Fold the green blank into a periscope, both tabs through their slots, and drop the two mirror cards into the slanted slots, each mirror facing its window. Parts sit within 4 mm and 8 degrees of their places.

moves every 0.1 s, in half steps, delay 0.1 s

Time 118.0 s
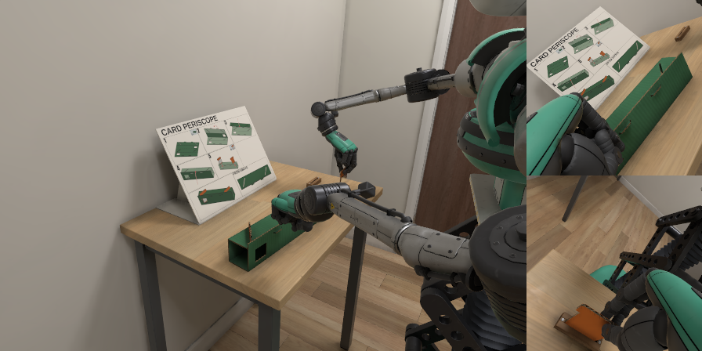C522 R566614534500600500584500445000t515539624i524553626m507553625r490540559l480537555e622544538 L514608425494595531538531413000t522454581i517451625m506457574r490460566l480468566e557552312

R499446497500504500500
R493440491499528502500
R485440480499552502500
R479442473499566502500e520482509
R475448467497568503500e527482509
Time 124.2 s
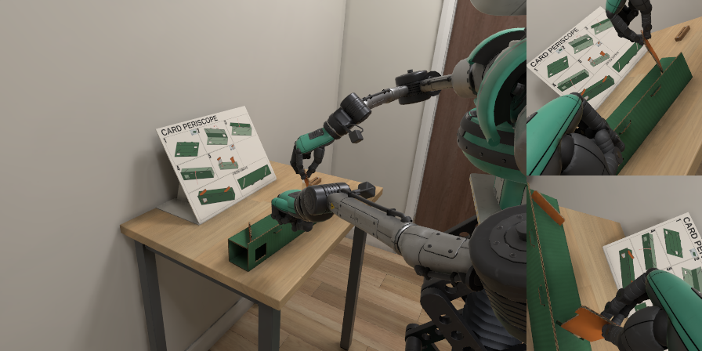C522 R527597480494597522400495493000t515539624i524552626m507554625r490540559l480537555e613545534 L514608425494595531538531413000t522454581i517451625m506457574r490460566l480468566e557552313

hold
R500500500500502500500
R499504497501504503500
R497508497
R499510497
R500508500
R501508498
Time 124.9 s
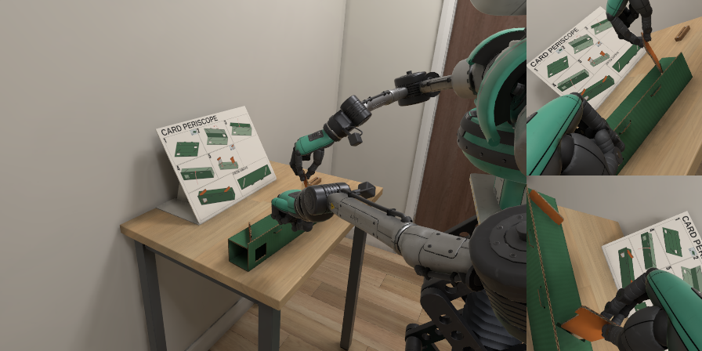C522 R526598479493597522400494495000t515539624i524552626m507554625r490540559l480537555e613546533 L514608425494595531538531413000t522454581i517451625m506457574r490460566l480468566e557552313

R500508500496500500500
R499508506487500499500
R499506513483500499500
R502506512485500500500
R500506511487500499500
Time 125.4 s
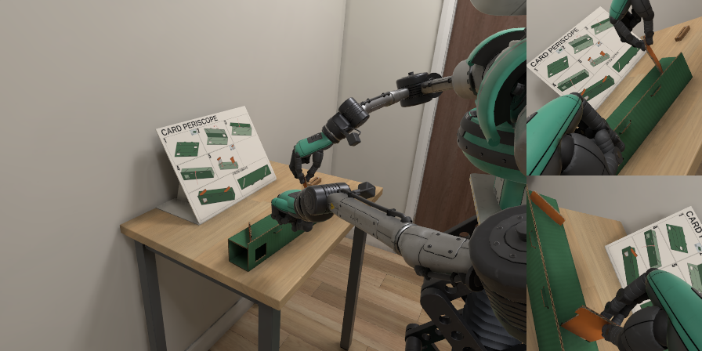C522 R526601480494599515400495496000t515539624i524552626m507554625r490540559l480537555e615547534 L514608425494595531538531413000t522454581i517451625m506457574r490460566l480468566e557552313

R501508509487500499500
R499508508489500500500
R499506506494500499500
hold
hold
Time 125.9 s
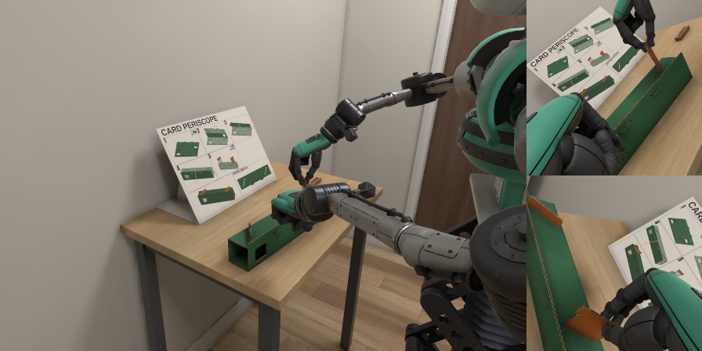C522 R526603482495600505400495496000t515539624i524552626m507554625r490540559l480537555e619547536 L514608425494595531538531413000t522454581i517451625m506457574r490460566l480468566e557552313

hold
R501522498498500499500
R503544499
R502556501498500499500
R502552501
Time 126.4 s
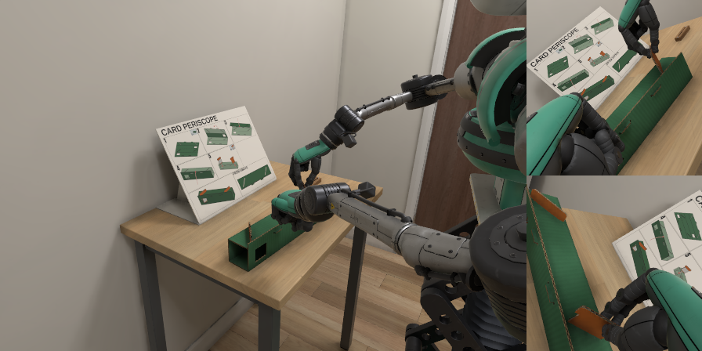C522 R526609482495600504400496496000t515539624i524552626m507554625r490540559l480537555e619549535 L514608425494595531538531413000t522454581i517451625m506457574r490460566l480468566e557552313

R502538501498500499500e500510496
R500520500e498502499
R500510500e498502499
R501508498e501504498
R500504500e501502498
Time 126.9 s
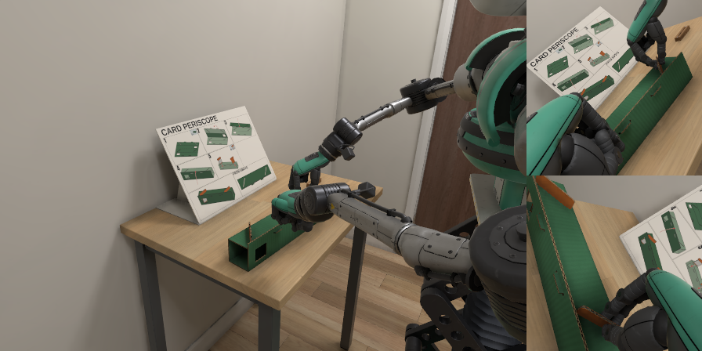C522 R527616482496600503400496496000t515539624i524552626m507554625r490540559l480537555e619551534 L514608425494595531538531413000t522454581i517451625m506457574r490460566l480468566e557552313

hold
hold
hold
Rt502513495i498493497m499494497
Rt500504499i499498499m500498499
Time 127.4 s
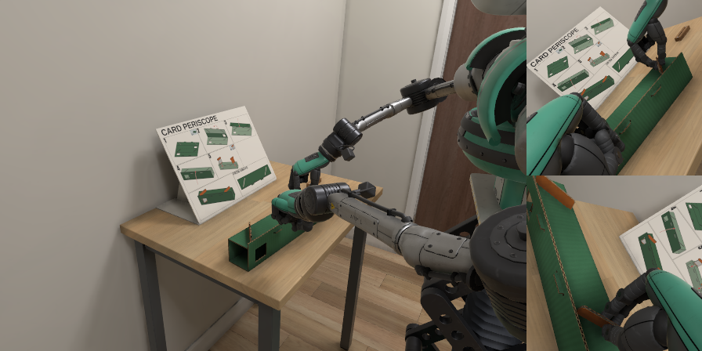C522 R526616482496600503400496496000t515539624i524552626m507554625r490540559l480537555e619552534 L514608425494595531538531413000t522454581i517451625m506457574r490460566l480468566e557552313

Rt500499500i500501500m500501500
Rt500499500i500501500
Rt500498500i500502500m500502500
Rt500498500i500503500m500503500
Rt500495500i500507500m500506500r500500501l500500501
Rt500493500i500509500m500507500r500500502
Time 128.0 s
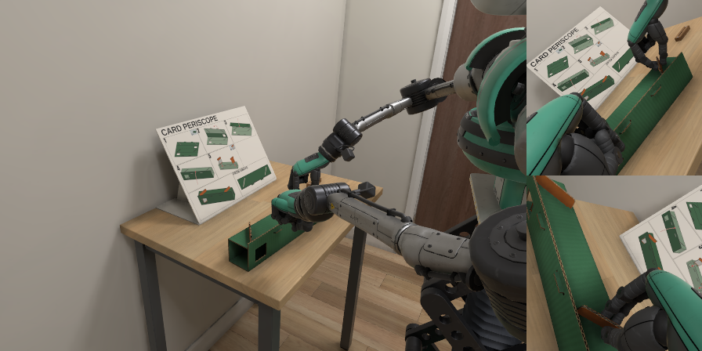C522 R527616482496600503400496496004t514536625i524555626m507556625r490540559l480537555e619552534 L514608425494595531538531413000t522454581i517451625m506457574r490460566l480468566e557552313

Rt501492500
Rr500500502l500500501
Rt501496500i500501500r500500502
Rr500500502l500501501
R500496500r500500502
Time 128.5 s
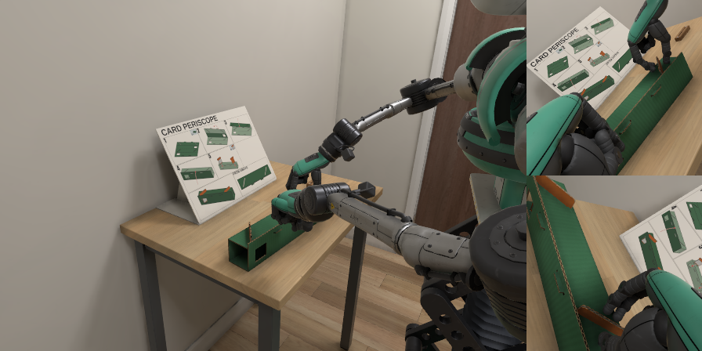C522 R527616482496600503400496496020t515528624i524563626m507563625r490540562l479537557e619552534 L514608425494595531538531413000t522454581i517451625m506457574r490460566l480468566e557551313

R500478500t500501500m499500500r500500502l500501501
R500456500t500503500r500500502
R500434500r500500502l500500501
R506424502499502502500
R535440524499506508500l500501501
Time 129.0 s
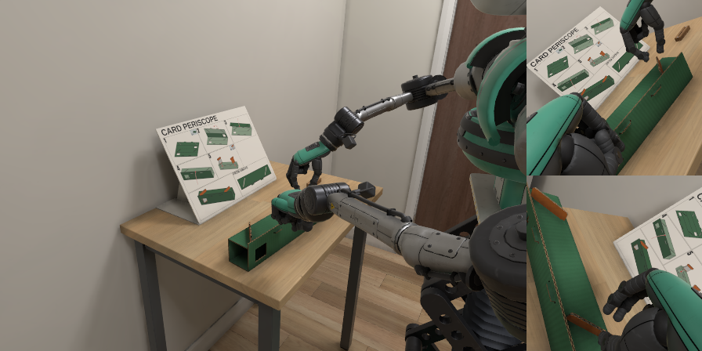C522 R527606482495600503400496496018t515530624i524563626m506563625r490540565l479538558e620549535 L514608425494595531538531413000t522454581i517451625m506457574r490460566l480468566e557551313

R566464548496510515500e598468531
R587480561494512519500l500501501
R590482565494512519500
R591488563494512519500
R589494562496512520500
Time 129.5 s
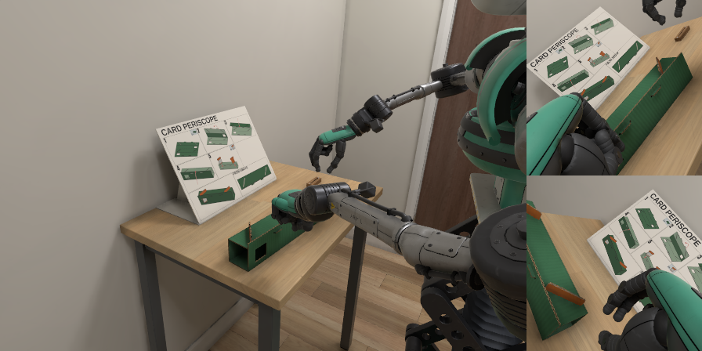C522 R544598495481598500402481507018t515530624i524563626m506563625r490540566l478539559e644540541 L515608425493595531538532413000t522454581i517451625m506457574r490460566l480468566e557551313

R587498561496512520500
R582500557497512518500
R554502536497508512500
R520502513498502504500
hold
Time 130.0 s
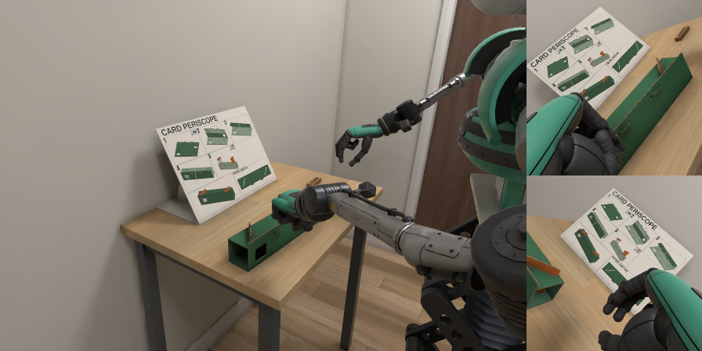C522 R562597508466594499407467516018t515530624i524563626m506563625r490540566l478539560e672525536 L515608425493595531538532413000t522454581i517451625m506457574r490460566l480468566e557551313

hold
hold
hold
hold
hold
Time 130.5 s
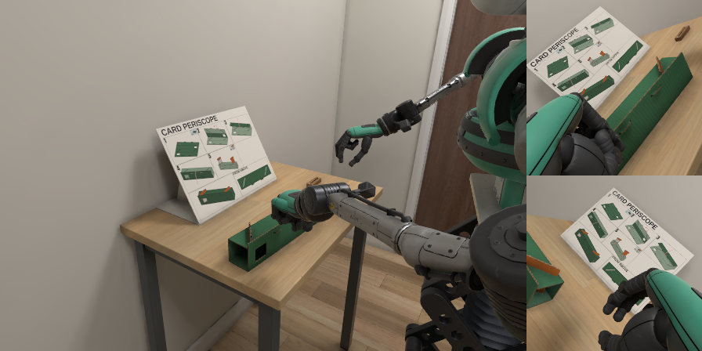C522 R562597508466594499407467516018t515530624i524563626m506563625r490540566l478539560e673525536 L514608425494595531538531413000t522454581i517451625m506457574r490460566l480468566e557551313

hold
hold
hold
hold
hold
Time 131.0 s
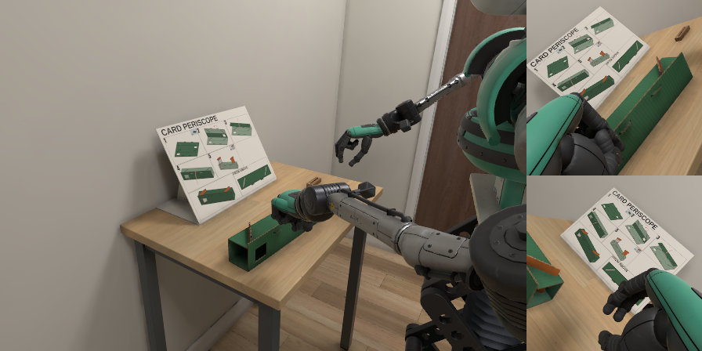C522 R562597508466594499407467516018t515530624i524563626m506563625r490540566l478539560e673525536 L514608425494595531538531413000t522454581i517451625m506457574r490460566l480468566e557551313

hold
hold
hold
hold
hold
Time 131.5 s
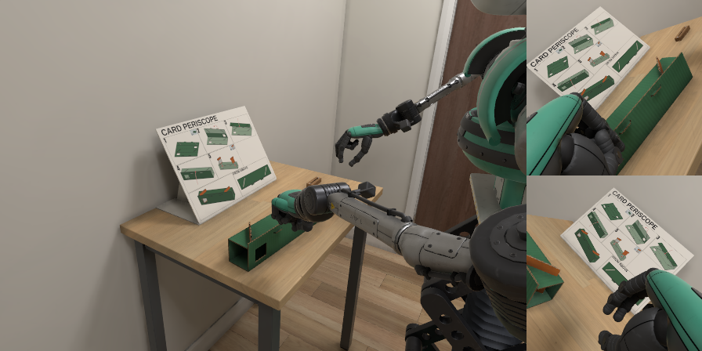C522 R562597508466594499407467516018t515530624i524563626m506563625r490540566l478539560e673525536 L514608425494595531538531413000t522454581i517451625m506457574r490460566l480468566e557551313

done
